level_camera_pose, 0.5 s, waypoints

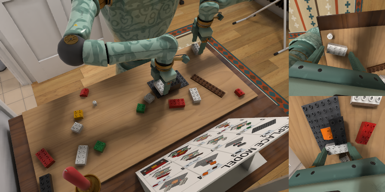R 72 641 497, 0 100 0, 48 0 -88, 62. L 264 643 751, 0 100 0, 20 0 -98, 78. Base. Camera 1470, 0 82 57, 100 0 0
R518660374500600500548500412062 L566661438500600500520500402078 B500500500

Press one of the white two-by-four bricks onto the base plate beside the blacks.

R518666375500600500548500412052 L566664438500600500520500402078
